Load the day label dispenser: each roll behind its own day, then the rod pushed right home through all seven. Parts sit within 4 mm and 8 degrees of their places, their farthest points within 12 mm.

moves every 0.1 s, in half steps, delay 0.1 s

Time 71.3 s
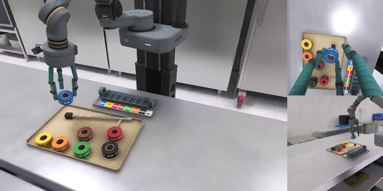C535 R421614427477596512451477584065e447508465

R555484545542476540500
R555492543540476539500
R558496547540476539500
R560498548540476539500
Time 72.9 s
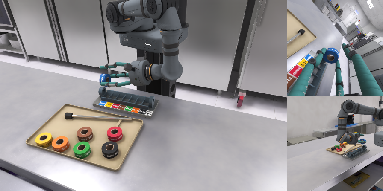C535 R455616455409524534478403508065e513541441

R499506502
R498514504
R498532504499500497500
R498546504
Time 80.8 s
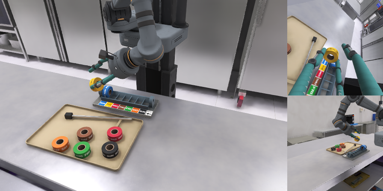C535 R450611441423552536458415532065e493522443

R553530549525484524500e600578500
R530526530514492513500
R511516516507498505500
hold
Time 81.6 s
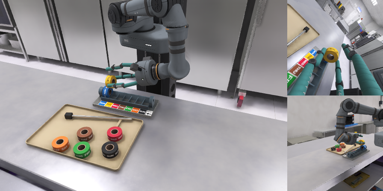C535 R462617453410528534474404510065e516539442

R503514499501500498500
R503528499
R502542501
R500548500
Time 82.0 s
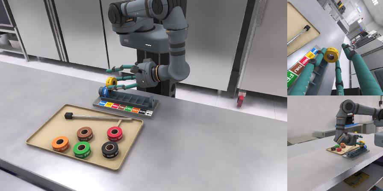C535 R462621453410528534473404510065e518545440

R501546498
R501536498
R500524500
R500514500
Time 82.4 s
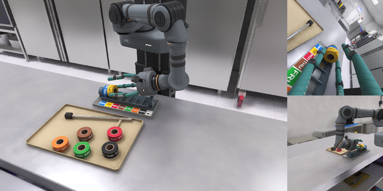C535 R462630453410528534473404510065e519552439

R500506500500500500512
R500502500
hold
hold
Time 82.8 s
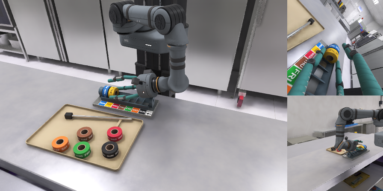C535 R462632453410528534473404510076e519553438

hold
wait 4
R497500501
hold
R500500500
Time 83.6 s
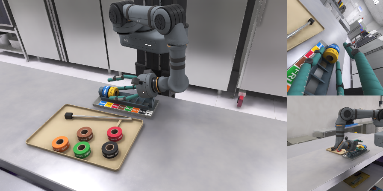C535 R462632453410528534473404510077e519553438

hold
hold
R503492499
R505482498
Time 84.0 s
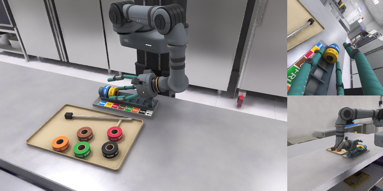C535 R462631453410528534473404510077e519553438

R511458494
R517436490497502497500
R514426478492504488500e468410519
R504428465487506479500
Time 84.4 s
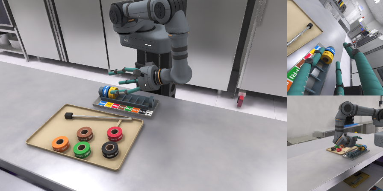C535 R465619450412534534469406513077e516538441

R496450448479510467500
R493476434472514458500
R494492428470514454500
R495498426468514453500
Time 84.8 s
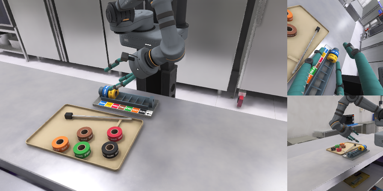C535 R465612436430564532445424534077e497518446

R495502426467514451500
R497504427467514451500
R497506427469514452500
R499508426469512452500
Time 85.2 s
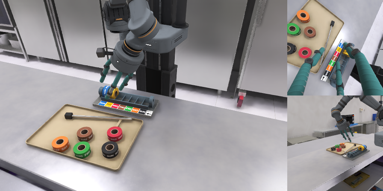C535 R464613420462591519428459556077e478510452

R499518426467512451500
R501528426467514449500
R501550431469514452500
R501568437471512457500
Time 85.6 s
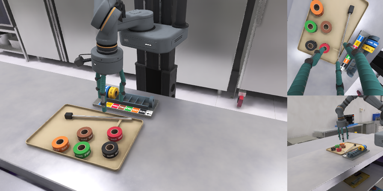C535 R464619404498600498427500568077e462511454

R501574457480508472500e452552490
R501568477488504486500
R505548493494502493500
R504528500
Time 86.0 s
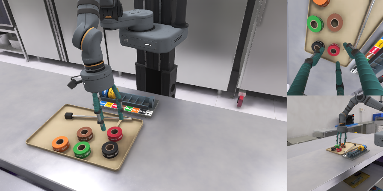C535 R464632397512599488431517570077e455521452

hold
R501504503
hold
hold
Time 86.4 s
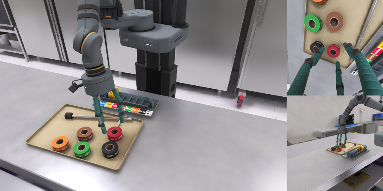C535 R464634398512598487431518570077e455521451

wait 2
R499504502
R499508502
R500518504
R500528504
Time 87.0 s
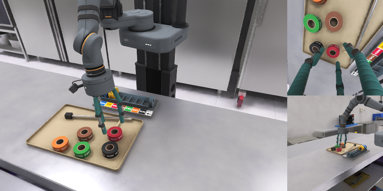C535 R464635398512598487431518570077e455522451

R501532503
R500530500500500500484
R500520500
R500510500
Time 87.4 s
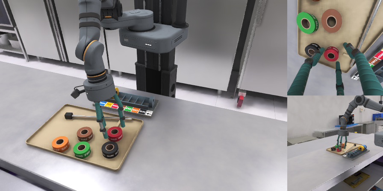C535 R464641398512598488431517570077e455526449

hold
hold
hold
hold
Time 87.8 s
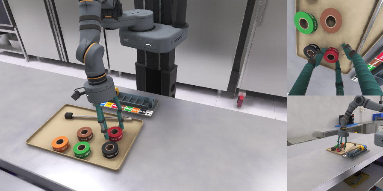C535 R464642398512598487431518570066e455527449

R500502500500500500505
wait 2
R500496500
R500484500
R499458502501498503500
R501434509504498506500
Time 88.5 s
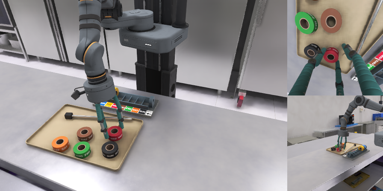C535 R464640399512598488431517570066e455523450

R502416525511496516500
R503410543519492528500
R504414556526488540500
R504424567532486547500
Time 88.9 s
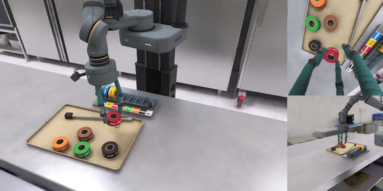C535 R464622406498600497426501567066e464511456

R504446571533486551500
R504470571534486552500
R507486570534486552500
R509494571534486552500
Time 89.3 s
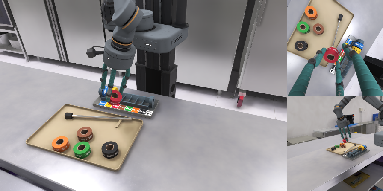C535 R465612419467593515426464556066e477508454

R509498571533486551500
R510498572533486551500
R510502572533486551500
R511510570531486548500
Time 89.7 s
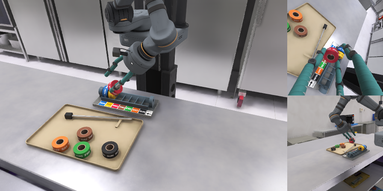C535 R467611437429564531445423533066e503520445

R509522560528488542500
R507528549521490533500e572586490
R504524532514494519500
R500516515
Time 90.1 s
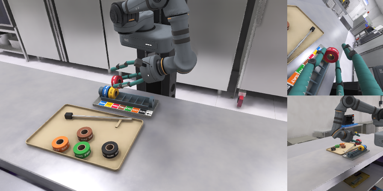C535 R469615449411533533469406512066e520537442

R498508504
hold
R501502498500500500500
hold
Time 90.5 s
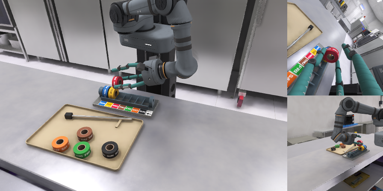C535 R469617450411533533470405511066e519538442

hold
hold
R499504502
R499512502
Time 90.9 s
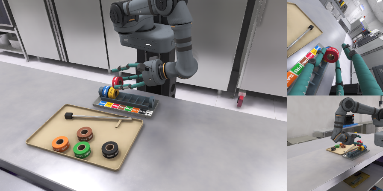C535 R469617450411532533470405511066e520538442

R499528502
R501542503
R500548500
R501546498
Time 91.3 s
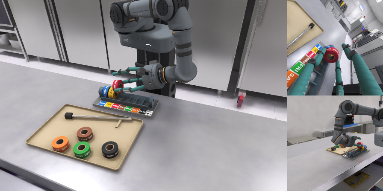C535 R469624450411532533470405511066e522546440

R500534500499502497500
R500524500
R500514500
R500506500500498500511
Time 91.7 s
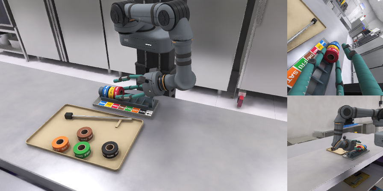C535 R469631450412532534470405512066e522551439

hold
hold
hold
hold
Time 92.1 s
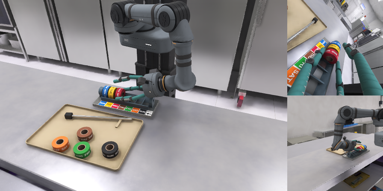C535 R469631450411532533470405511077e522551439

hold
R503492499
R505482498
R511460496
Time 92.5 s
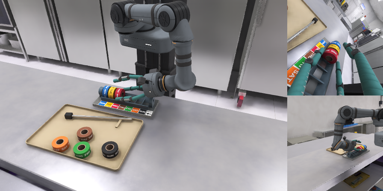C535 R469630450411532533470405512077e522549439

R513438490499502497500
R502426479493506491500
R486428468486510481500
R464450452476514470500
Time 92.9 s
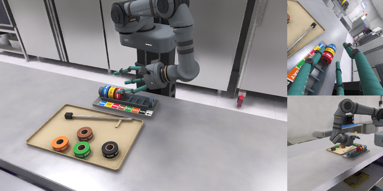C535 R471617446414539534464408516077e515531442

R449472441468518462500
R445490435467520460500e373432526
R446500433466520457500e376450530
R449502432466520457500e384458533
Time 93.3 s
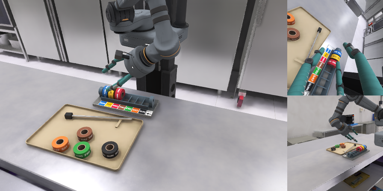C535 R462612435432566533446425538077e495518445

R449502432466520457500
R449506432464520456500
R450510433465520455500
R451518431465520455500
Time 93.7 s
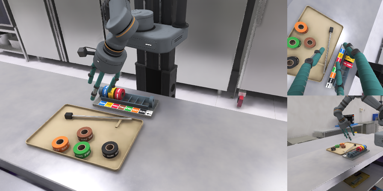C535 R449613418467593519434463566077e465510454

R454530430464520456500
R459552434465518459500
R464570443470516463500
R473574462478512475500
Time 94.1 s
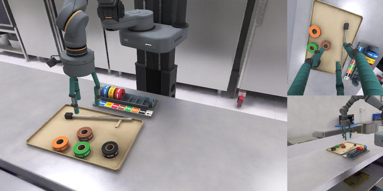C535 R439621404499600497440502580077e446516454

R487568479486506487500
R499548491
R504526500
R504510502
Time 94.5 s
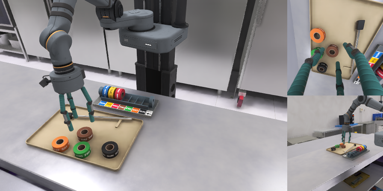C535 R436633400508599489444513582077e441522453

hold
R502502501501500498500
hold
hold
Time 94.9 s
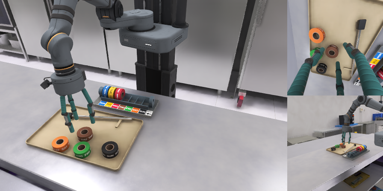C535 R436634400508599489444514582077e441523452

hold
hold
R502504501
R501508498
R501518498
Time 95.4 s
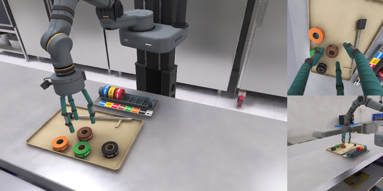C535 R437635400508599489444514582077e441524452

R501526498497500501500
R501532498
R500530500500500500485
R500520500
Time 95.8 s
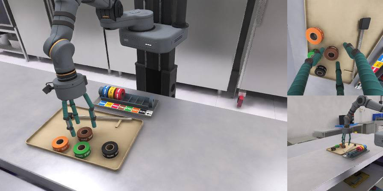C535 R437640399508599488444514581077e441526451

R498510499
R500504500
hold
hold
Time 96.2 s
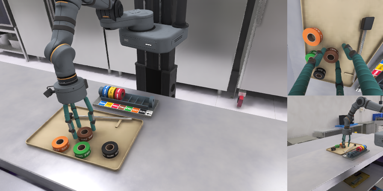C535 R437643399508599488444514582066e441528450

hold
R499502502500500500505
hold
hold
R500496500
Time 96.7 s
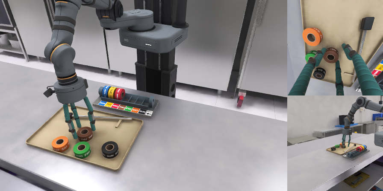C535 R437643399508599488444514581066e441528450

R500486500
R502462501501500503500
R504438506503498503500
R514422519510496511500
